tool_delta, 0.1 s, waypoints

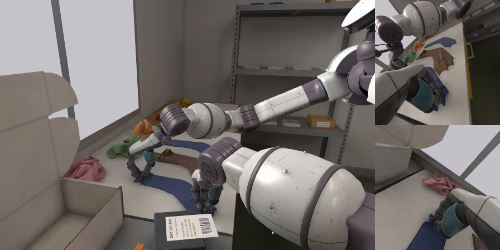R -164 453 778, -4 100 0, -97 -4 23, 0, tips 22 53 150, 30 70 153, 6 71 151. L 61 454 592, 0 100 3, 33 3 -94, 0, tips 22 -55 149, 30 -71 153, 6 -69 152. Base. Camera 1273, 0 31 95, 100 -1 0

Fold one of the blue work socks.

R500497501500500500500t502514494i499484495m500496500 L500496501501500501500t502486495i500514495m500503499 B500500500
